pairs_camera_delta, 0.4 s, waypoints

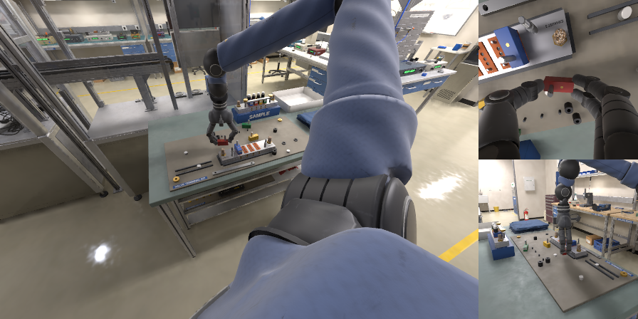R -85 -102 841, 0 72 70, -100 4 -4, 49, tips 0 -36 176, 15 35 178, -15 36 178. Base. Head -48 44. Camera 584, 0 -72 -70

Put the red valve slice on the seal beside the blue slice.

position x=+44 y=-25 z=-48 rotation rx=-0.1 ry=-30.6 rz=-29.9 grip=-14 thumb thumb_x=+0 thumb_y=+19 thumb_z=-5 index index_x=+0 index_y=-16 index_z=-4 middle middle_x=+0 middle_y=-16 middle_z=-3 | base forward=+0 left=+0 turn_left=+0.0 | head pan=+0.1 tilt=+0.0
